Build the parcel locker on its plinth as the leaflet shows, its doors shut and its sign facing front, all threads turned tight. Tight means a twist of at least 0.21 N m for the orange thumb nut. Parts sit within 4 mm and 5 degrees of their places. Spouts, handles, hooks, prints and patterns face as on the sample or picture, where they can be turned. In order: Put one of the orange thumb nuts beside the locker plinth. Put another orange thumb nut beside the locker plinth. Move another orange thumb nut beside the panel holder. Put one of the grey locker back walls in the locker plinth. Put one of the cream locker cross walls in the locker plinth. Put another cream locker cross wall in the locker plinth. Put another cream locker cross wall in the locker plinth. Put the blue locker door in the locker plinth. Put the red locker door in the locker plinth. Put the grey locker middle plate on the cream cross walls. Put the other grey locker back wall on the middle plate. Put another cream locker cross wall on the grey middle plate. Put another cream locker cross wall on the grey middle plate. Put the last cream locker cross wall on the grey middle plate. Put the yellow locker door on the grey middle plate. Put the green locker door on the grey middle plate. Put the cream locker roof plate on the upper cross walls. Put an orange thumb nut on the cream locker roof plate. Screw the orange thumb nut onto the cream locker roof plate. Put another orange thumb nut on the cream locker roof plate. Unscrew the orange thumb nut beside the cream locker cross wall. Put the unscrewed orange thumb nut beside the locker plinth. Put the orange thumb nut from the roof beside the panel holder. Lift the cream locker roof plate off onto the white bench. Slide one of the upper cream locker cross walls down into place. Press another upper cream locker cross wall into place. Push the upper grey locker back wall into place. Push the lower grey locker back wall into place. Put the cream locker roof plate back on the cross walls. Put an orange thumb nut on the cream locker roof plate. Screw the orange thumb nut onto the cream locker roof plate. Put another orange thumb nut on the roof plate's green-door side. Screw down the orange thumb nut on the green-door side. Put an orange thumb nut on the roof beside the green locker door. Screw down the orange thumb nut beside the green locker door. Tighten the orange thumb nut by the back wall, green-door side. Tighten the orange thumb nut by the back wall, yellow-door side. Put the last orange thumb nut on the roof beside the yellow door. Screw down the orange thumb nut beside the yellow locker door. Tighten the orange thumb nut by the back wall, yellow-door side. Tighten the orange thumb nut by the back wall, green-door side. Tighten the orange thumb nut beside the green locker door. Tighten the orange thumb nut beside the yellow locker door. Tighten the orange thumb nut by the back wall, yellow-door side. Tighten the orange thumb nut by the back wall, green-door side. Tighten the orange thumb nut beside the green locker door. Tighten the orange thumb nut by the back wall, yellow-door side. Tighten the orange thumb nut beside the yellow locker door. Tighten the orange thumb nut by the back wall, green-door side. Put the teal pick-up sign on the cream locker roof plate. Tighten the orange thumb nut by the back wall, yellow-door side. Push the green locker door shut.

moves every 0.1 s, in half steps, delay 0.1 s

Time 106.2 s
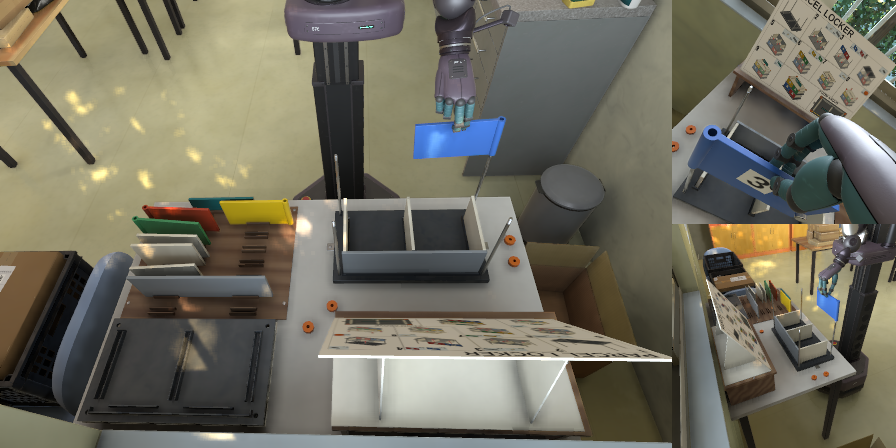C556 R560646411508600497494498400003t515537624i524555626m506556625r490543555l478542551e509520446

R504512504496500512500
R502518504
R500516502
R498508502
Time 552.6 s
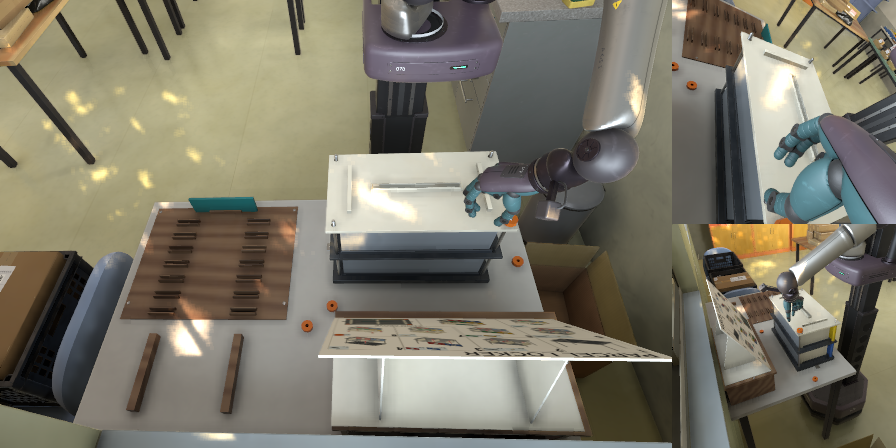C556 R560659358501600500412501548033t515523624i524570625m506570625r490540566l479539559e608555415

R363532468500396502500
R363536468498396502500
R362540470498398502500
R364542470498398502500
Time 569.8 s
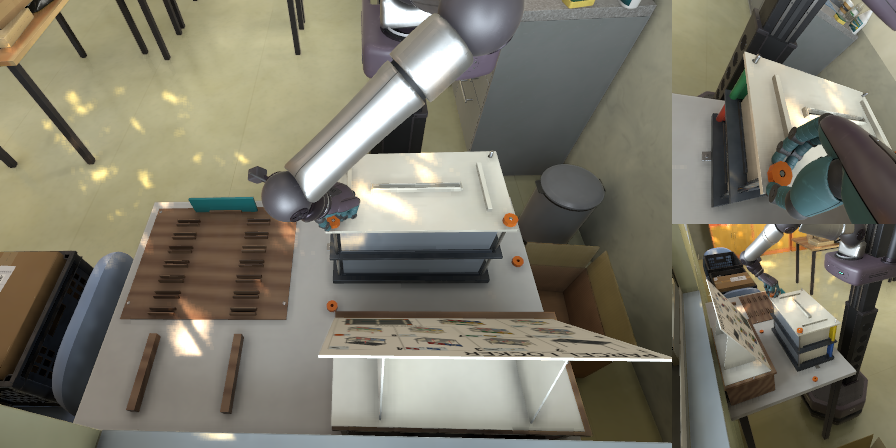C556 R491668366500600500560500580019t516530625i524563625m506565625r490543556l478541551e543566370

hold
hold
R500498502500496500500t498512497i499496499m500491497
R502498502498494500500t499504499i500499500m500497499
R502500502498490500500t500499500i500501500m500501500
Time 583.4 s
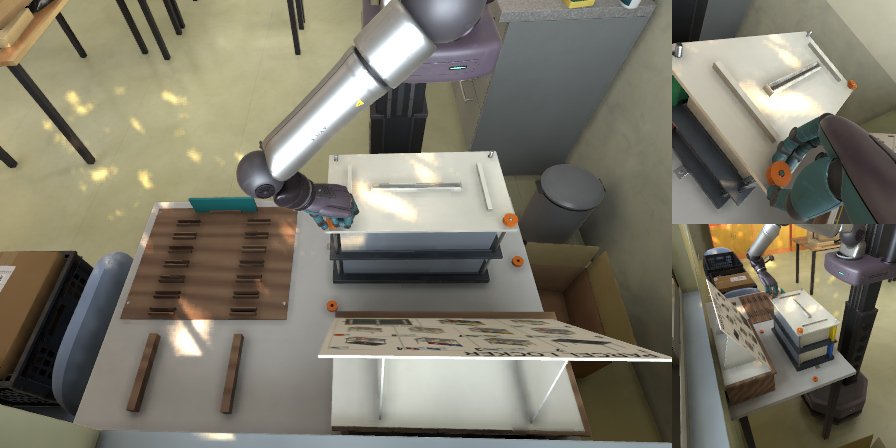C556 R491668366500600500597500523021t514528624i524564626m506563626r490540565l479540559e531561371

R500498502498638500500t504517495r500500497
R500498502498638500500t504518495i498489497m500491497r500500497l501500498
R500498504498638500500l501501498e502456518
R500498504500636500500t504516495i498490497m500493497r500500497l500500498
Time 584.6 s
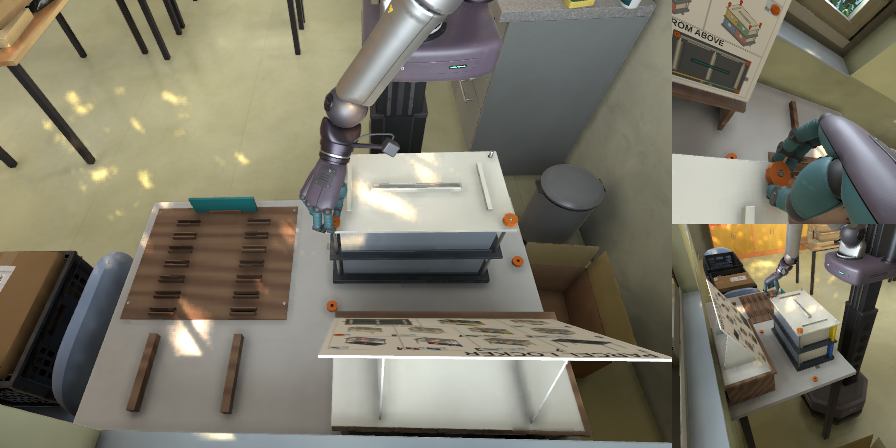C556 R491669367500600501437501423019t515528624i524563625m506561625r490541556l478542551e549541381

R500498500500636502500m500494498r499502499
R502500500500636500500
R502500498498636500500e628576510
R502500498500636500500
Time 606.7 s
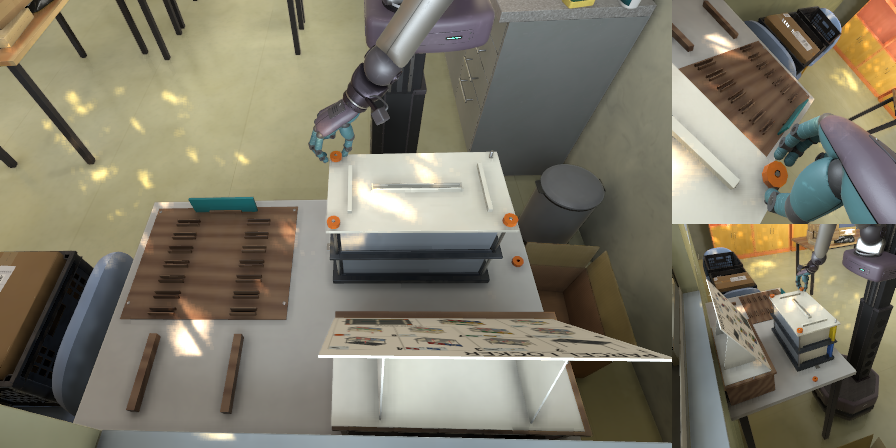C556 R492668415499600502406500465033t515523624i524570625m507571626r490540566l478539559e551537411

R506498496496364496500e330496501
R506500500496366496500
R506500504498366496500
R504500506498364496500e398522506
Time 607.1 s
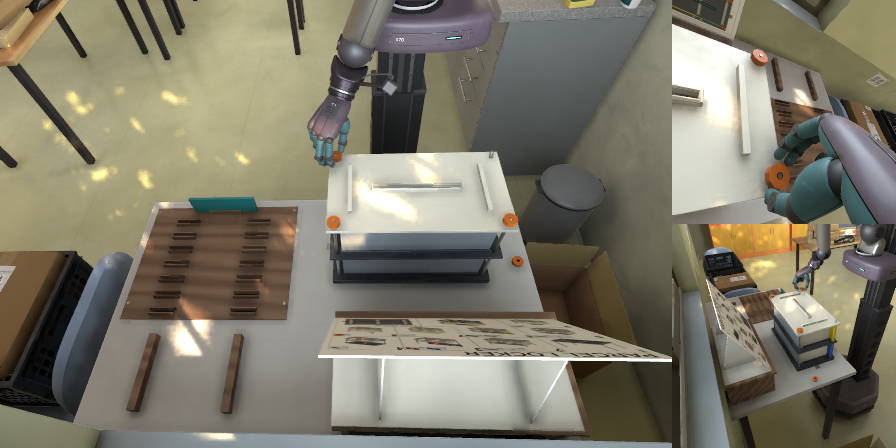C556 R493668413499600501459500409033t515523624i524570625m507571626r490540566l478539559e526537412

R500500506500362498500
R500500508500360498500
R498500508500358498500
R498500508502358498500t500501500e484538482
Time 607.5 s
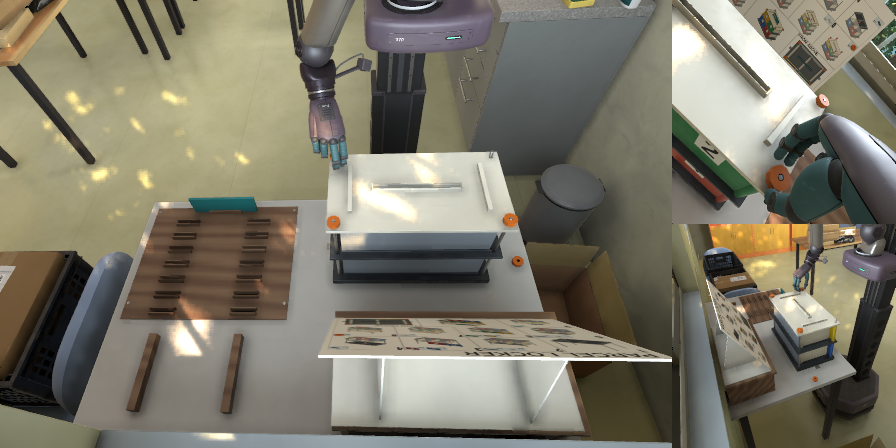C556 R493668413499600499537500407033t515522624i524570625m507571626r490540566l478539559e516541412

R496500508502358500500e504540474
R496500508502358500500e521542468
R496500506502358500500
R498500504502358500500
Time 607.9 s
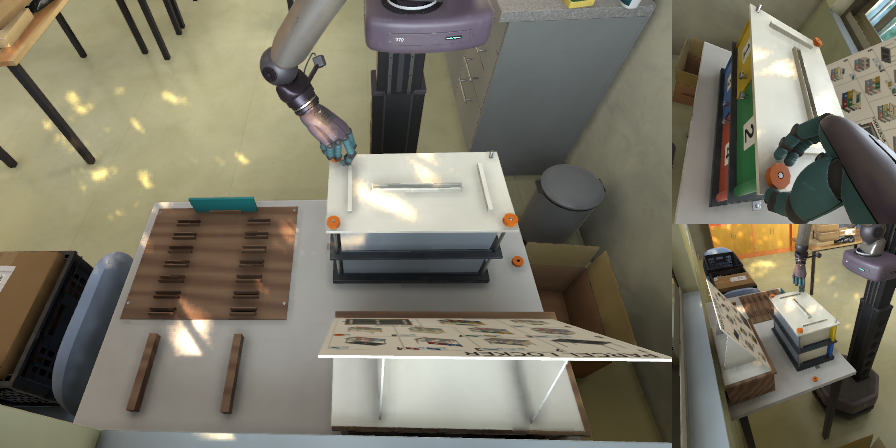C556 R493668414500600500594500465032t515523624i524570625m507571626r490540566l478539559e518547407

R498500502502358500500
R498500502500360500500
R498500502500360500500
R498500502500360500500
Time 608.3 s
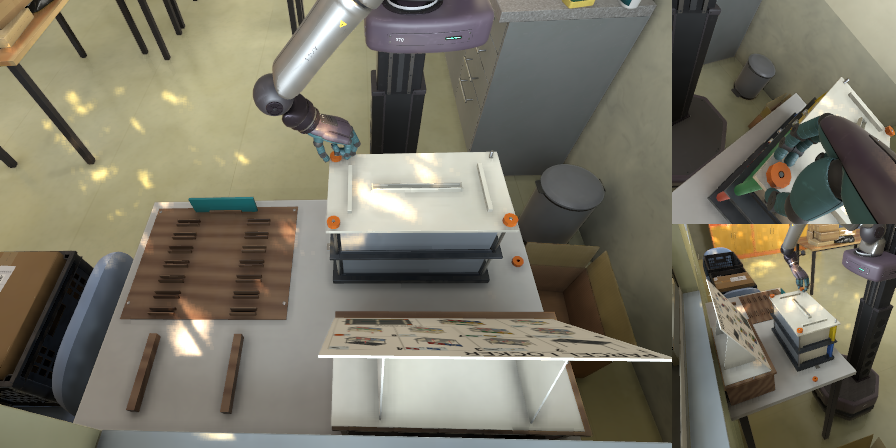C556 R493668414500600499589500545032t515523624i524570625m507571626r490540566l478539559e528551403

R500498502502358502500
R500498502502388502500
R500498500502432500500
R500500502500472500500
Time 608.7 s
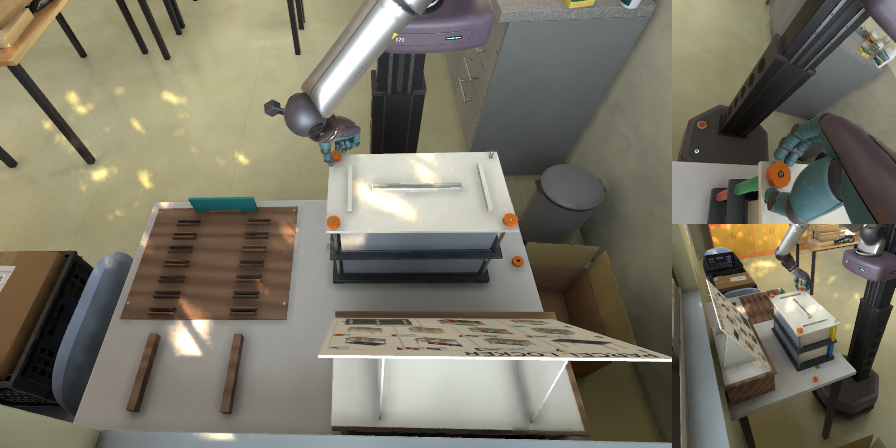C556 R493668414500600500541500591032t515523624i524570625m507571626r490540566l478539559e542551402

R498500502
hold
hold
R500500502500502500500t500505500i500496501m500494500
R500500502500506500500
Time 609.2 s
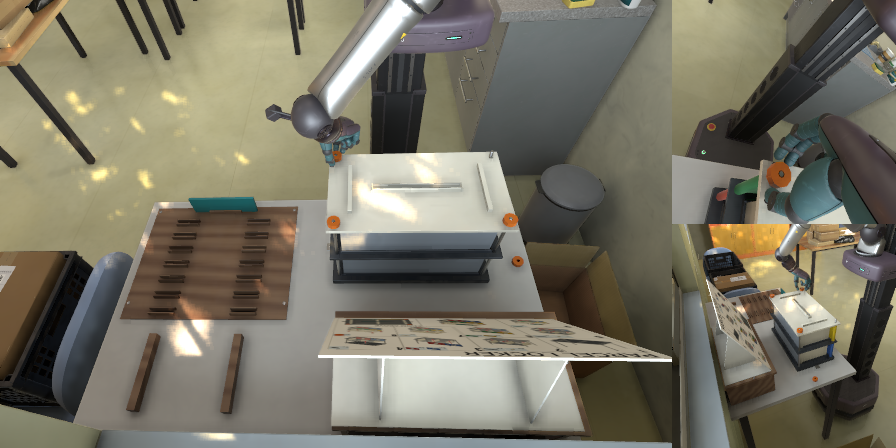C556 R493668414500600500538500593032t515523624i524570625m507571626r490540566l478539559e542551402

R500500504500510500500t500505500i500496500m500494499
R500498504500520500500t499500500i500493500m500494500
R500500504500556500500t500499500m500494500
R500500502500596500500i500496500m499500500
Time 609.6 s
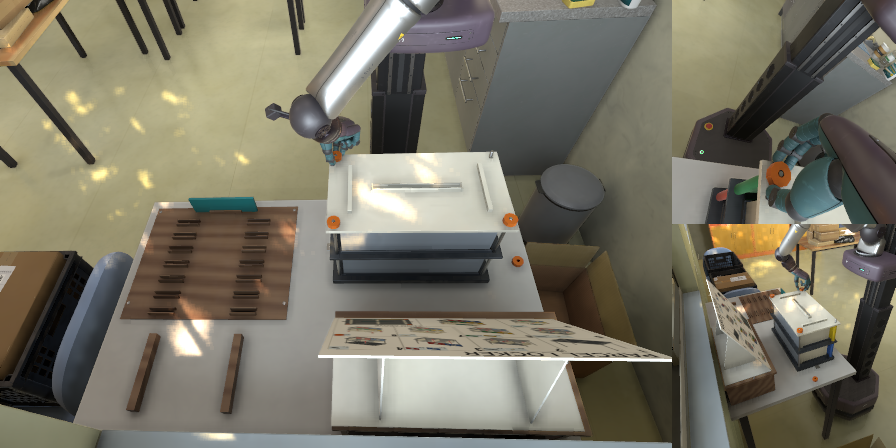C556 R493668414500600500545500590023t515526625i524564626m507564626r490540566l478539559e540552402

R498500502500626500500t501510498i499498499m499498498
R496500500500638500500t503518496i499496498m499495497r500500497l501500497
R498500502498642500500t503520495i499494498m500492497
R500498502498642500500t502515496i499494498m500492497r500500497
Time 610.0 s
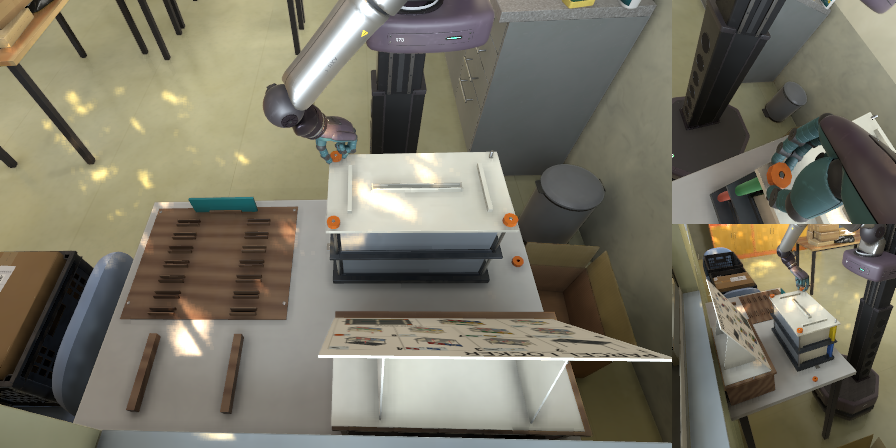C556 R493668414500600501592500539020t515528624i524563626m506564626r490540564l479539558e526552403

R500498502498640500500t502515495i499493497m500491496r500500497l501500498
R500498502498640500500t502517495i498492497m500490496r500500497l501500498
R500498502498640500500t502518494r500500497l500500498
R500498502498642500500t502513497i499495499m500493498r500500497l500500498
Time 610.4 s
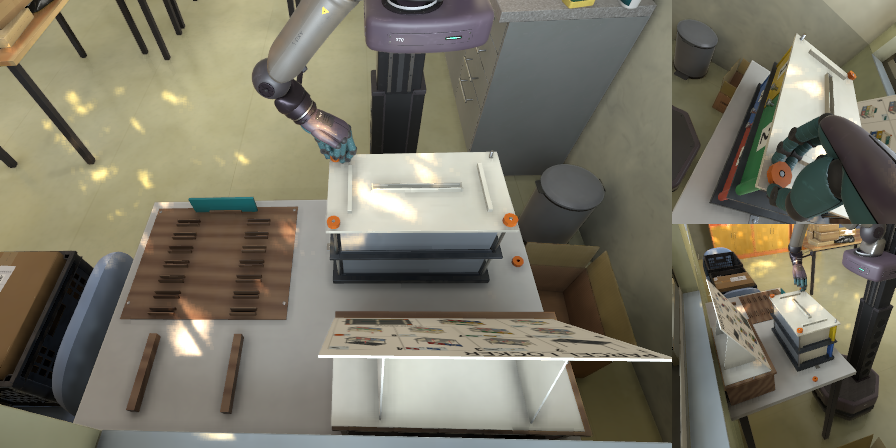C556 R493668414500600500591500459020t515529624i524563625m506564625r491540561l479539555e517547408

R500498502500642500500l500500498
R500498500500642500500m499493497r500501498l500501498
R500498502500640500500t501515496i499493498m499492497
R500498502500640500500t501513496i499495498r499501498l500501499e540472507
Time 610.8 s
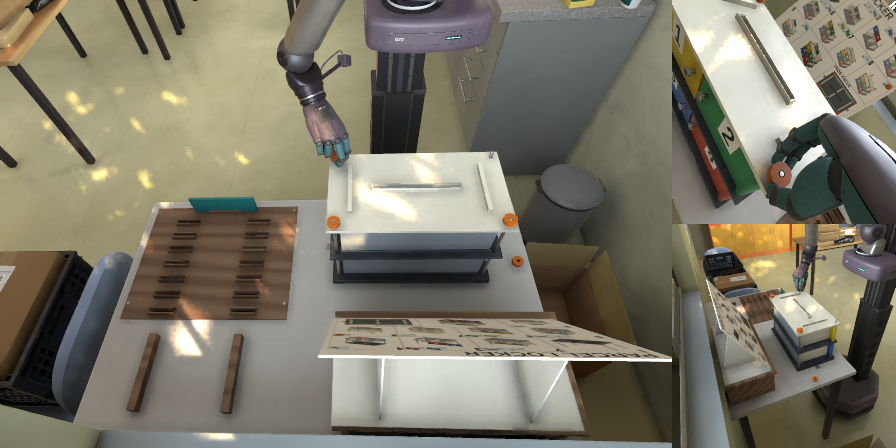C556 R493668414500600500541500409020t515528624i524563625m506564626r491540558l479540553e515542412

R498498502500638502500t501515496i499494498r499501499l500501499
R498498502500636502500t502518494i498493497m500491496
R498498504500634502500t502519494r500502499l500501499
R498498504500634502500m500491496e634488495
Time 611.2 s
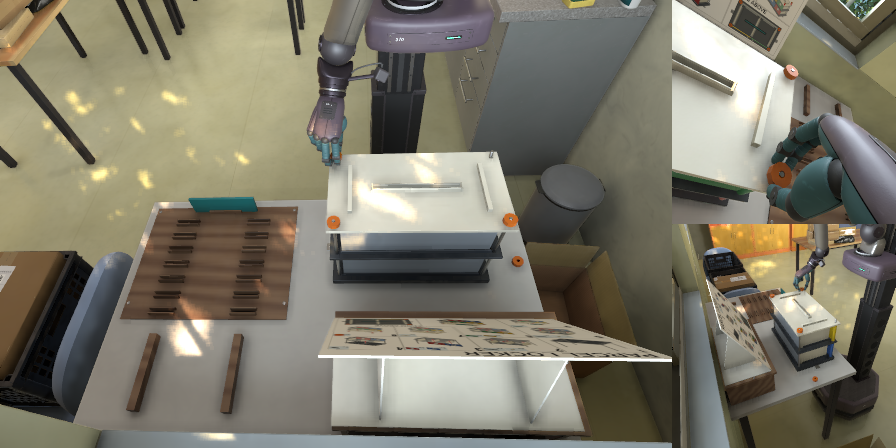C556 R493668414501600500454501411020t515528624i524562625m506563625r490541557l478541551e528537412

R496498504500636502500
R496498506500636504500t501514496i499494498m500493497
R498498508500630502500t500514497i499495499m500494498
R500500506500622500500t499516496i499494499m500493498
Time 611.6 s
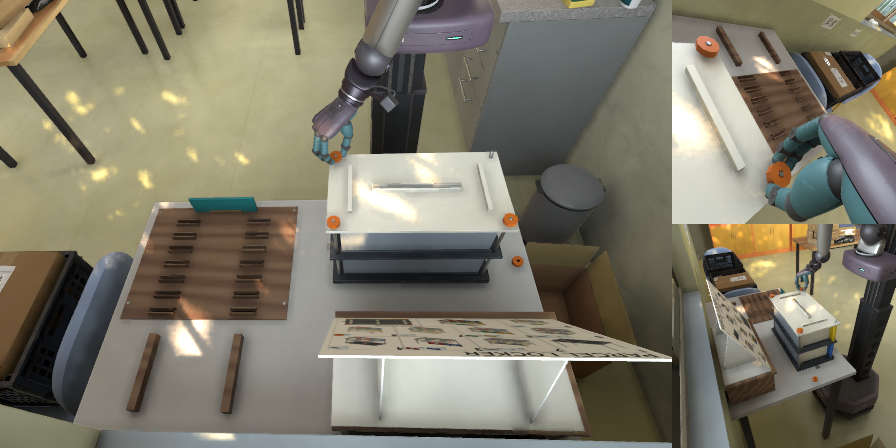C556 R492668414500600501405500469020t517527624i524563625m507563625r490543556l478542551e555538412

R502500502498616498500t498519494i499493498m499493497e728644510
R502498498498618500500t498520494i498491498m499492497e680660507
R500498498500626502500t498519494i498491497
R498498500504634502500t500517495i498490497m500490496
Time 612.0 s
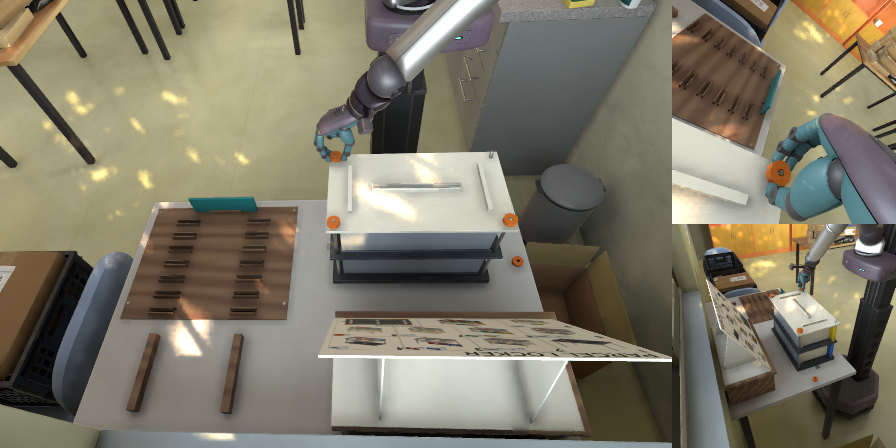C556 R493668414502600499407502538020t515529624i524564626m506564625r490543556l478542551e586560412

R496498502504638502500
R498498504502640500500
R498498504502642500500
R498498504500642498500
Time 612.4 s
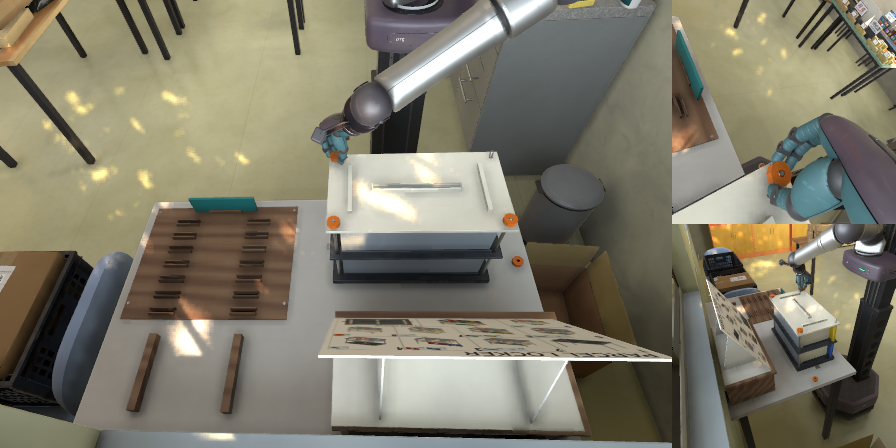C556 R493668414499600499462500593020t514529624i524563625m506564625r490543556l478542551e579573405

R498498504500642498500t501514496i498492498m500491497
R498498504500642498500t502516495i498492497m499490496e373502460
R500498502500634498500t502518495i498491497
R500498502500596498500
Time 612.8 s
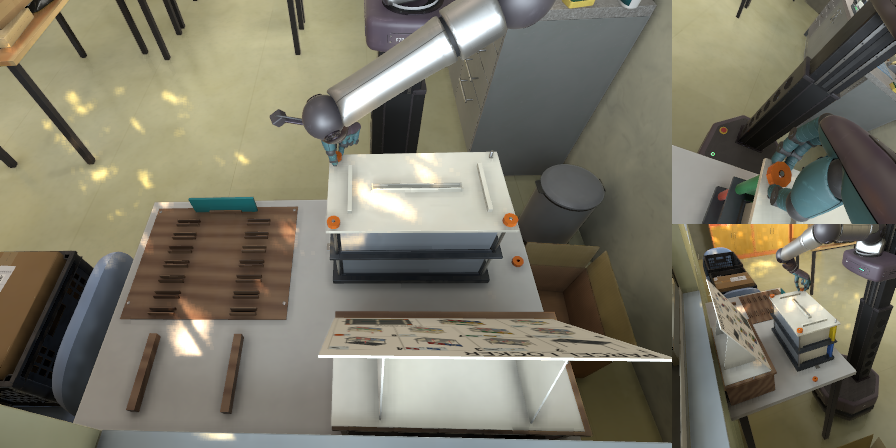C556 R493668414499600500543500590020t514528624i524563625m506564625r490543556l478542551e558574397

R500498502m500490496
Rt502512496i499495498m501493497
hold
hold
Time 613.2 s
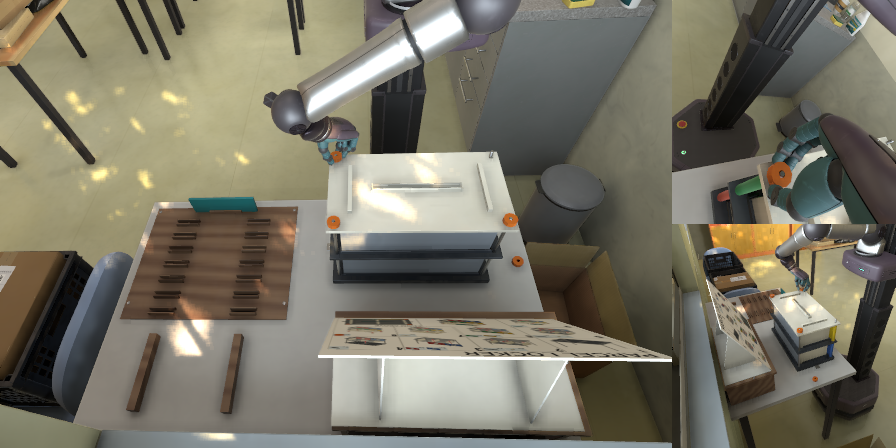C556 R493668414500600500569500573020t513528624i524563625m506564625r490543556l478542551e552574396

Rt502513497
Rt501507499i499497500m500496499
Rt500500501i500500501m499500500
R500498502500496500500t500498500i500502500m500502500
R500498502500492500500t500496500i500504500m500504500
R500500502500468500500t500496499i500504499m500504499
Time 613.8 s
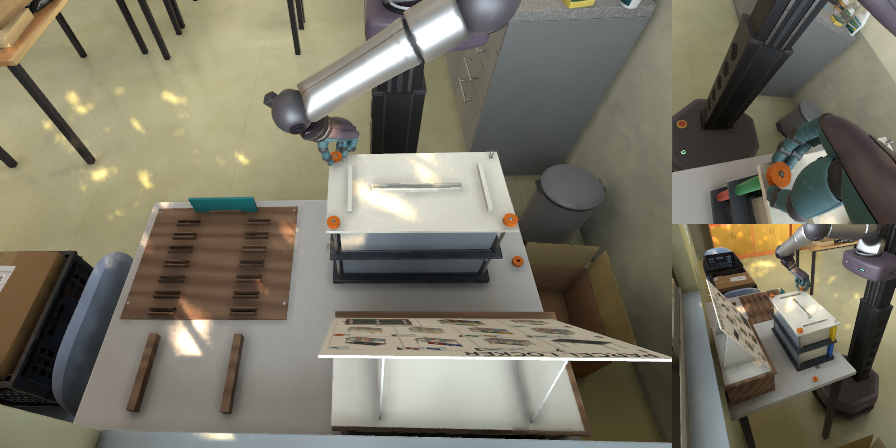C556 R493668414500600500567500574026t514526624i524565625m507566625r490543556l478542551e553573396

R500500502500426500500m500503500e566508511
R500500502500388500500t501499500i500503500m500503500r500500503l500498504
R500498502500366500500r500499504l500499503e625506534
R500498502500360500500m500501500r500498507l501498506
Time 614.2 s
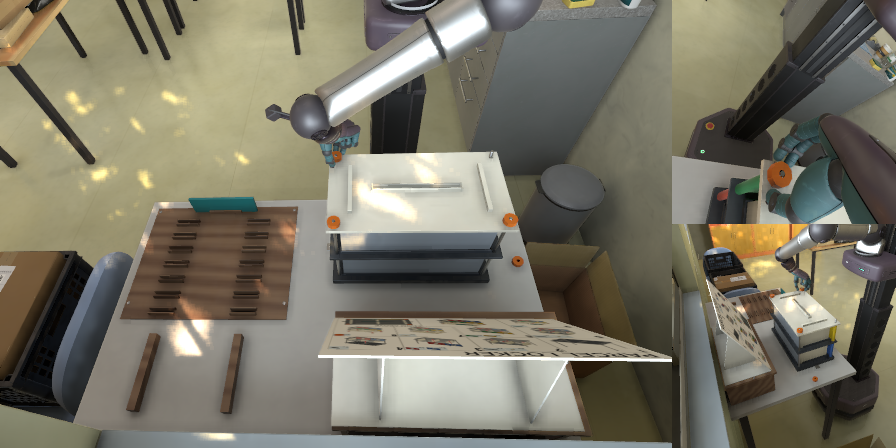C556 R493668414500600500521500598032t514523624i524569625m507570625r490542559l478540554e566574399

R500498502500358500500
R500498502500358502500r500501503l500500503
R500498502500358502500r500500502l500500502
R498498502500360502500r500500502l500500502
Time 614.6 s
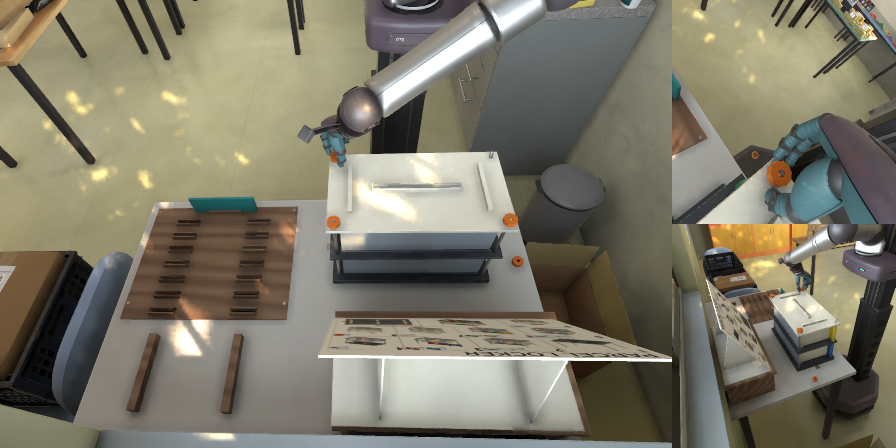C556 R493668414501600499443501582032t514523624i524570625m507571625r490542564l478540558e584570408

R498498504502366502500r500499502
R498500506500372502500
R498500506500378502500r500499501
R496498506500380502500
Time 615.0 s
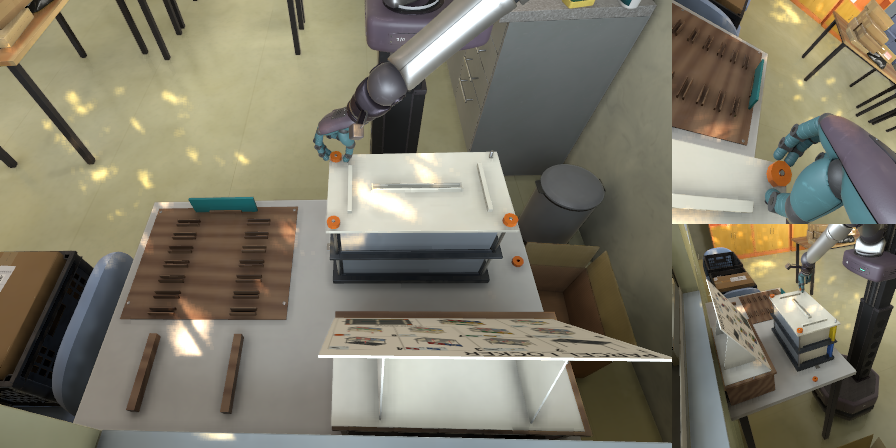C556 R493669415501600501402501520032t514523624i524570625m507571625r490540566l478539559e579551412

R496496502500376502500e282386494
R498496496498372500500
R504496494496366498500
R508498496496364496500e330496501
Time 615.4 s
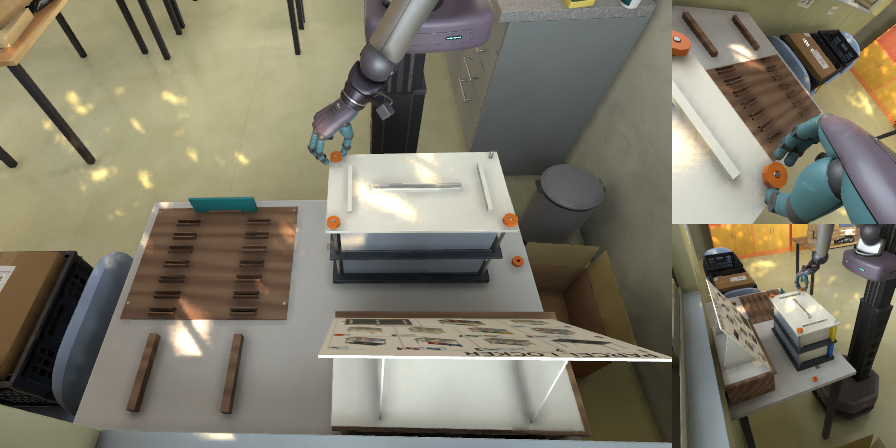C556 R492668414499600502414500449032t515523624i524570625m507571625r490540566l478539559e544537411

R508498500496364496500e352510503
R506500502498362496500e372518508
R504500506498360496500
R502500508500358496500e418526504
